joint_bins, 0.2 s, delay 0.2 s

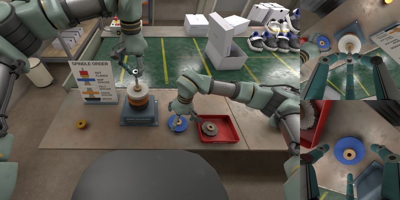R joints 71 35 -84 112 -143 111 129, 439 -139 836, 0 0 -100, -1 100 0, 113, tips 0 -65 147, 56 32 147, -56 32 147. L joints 104 19 -87 88 -118 120 120, 511 55 1067, -1 0 -100, -1 100 0, 19, tips 0 17 146, 16 -9 146, -15 -8 146. Torso joints 354. Base. Head 0 50. Camera 104 -1 1384, 64 0 -77, 0 -100 0

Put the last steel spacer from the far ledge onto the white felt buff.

128 128 128 128 128 128 128 205 128 128 128 128 128 128 128 128 128 126 128 128 129 127 127 129 7 128 128 128 128 128 128 128 128 128 128 128 128 128 128 128
